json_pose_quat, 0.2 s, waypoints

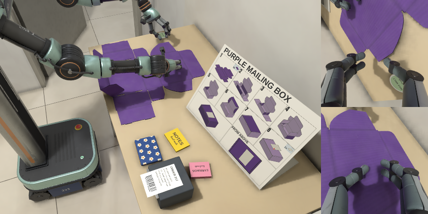R 700 -125 825, 48 59 -65, 88 -32 35, 25, tips 0 -21 145, 12 21 147, -12 21 147. L 718 73 869, 41 -46 -79, -53 59 -62, 39, tips 0 28 145, 12 -28 147, -12 -28 147. Base. Camera 384 -1003 1623, 18 62 -76, 96 -29 -1
{"right": {"position": [0.700, -0.125, 0.825], "rotation": [0.086, -0.702, -0.576, -0.410], "gripper": 0.025, "thumb": [0.000, -0.021, 0.145], "index": [0.012, 0.021, 0.147], "middle": [-0.012, 0.021, 0.147]}, "left": {"position": [0.718, 0.073, 0.869], "rotation": [0.117, -0.338, 0.883, -0.304], "gripper": 0.039, "thumb": [0.000, 0.028, 0.145], "index": [0.012, -0.028, 0.147], "middle": [-0.012, -0.028, 0.147]}, "base": [0.000, 0.000, 0.000]}

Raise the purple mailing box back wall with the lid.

{"right": {"position": [0.686, -0.126, 0.843], "rotation": [0.084, -0.704, -0.578, -0.404], "gripper": 0.039, "thumb": [0.000, -0.034, 0.148], "index": [0.012, 0.023, 0.147], "middle": [-0.012, 0.023, 0.147]}, "left": {"position": [0.712, 0.076, 0.848], "rotation": [0.108, -0.315, 0.892, -0.306], "thumb": [0.000, 0.029, 0.145]}}
